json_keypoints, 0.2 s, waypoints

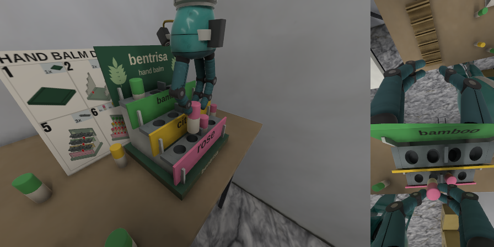R 382 -177 184, 1 -3 -100, 37 -93 3, 19, tips 0 -18 145, 12 18 146, -12 18 146. L 270 399 342, 0 1 -100, 3 -100 -1, 26, tips 0 22 145, 12 -21 146, -12 -21 147. Base. Head -30 33. Camera 185 -45 292, 73 -42 -55, -50 -87 0
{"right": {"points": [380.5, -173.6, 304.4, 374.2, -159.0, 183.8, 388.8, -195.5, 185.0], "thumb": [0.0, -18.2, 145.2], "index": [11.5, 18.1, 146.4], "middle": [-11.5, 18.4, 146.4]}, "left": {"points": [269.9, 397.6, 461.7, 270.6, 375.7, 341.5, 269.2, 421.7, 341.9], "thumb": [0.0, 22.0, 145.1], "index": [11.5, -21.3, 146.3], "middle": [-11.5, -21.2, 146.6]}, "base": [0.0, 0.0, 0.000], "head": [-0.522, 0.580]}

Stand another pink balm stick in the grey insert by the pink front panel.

{"right": {"points": [384.7, -179.2, 301.9, 381.6, -172.0, 181.5, 390.6, -194.6, 182.4], "thumb": [0.0, -8.7, 141.7], "index": [11.5, 10.1, 144.1], "middle": [-11.5, 10.3, 144.1]}, "left": {"points": [270.0, 398.0, 461.5, 270.6, 376.0, 341.3, 269.2, 422.2, 341.7], "thumb": [0.0, 22.1, 145.1], "index": [11.5, -21.2, 146.3], "middle": [-11.5, -22.0, 146.5]}}
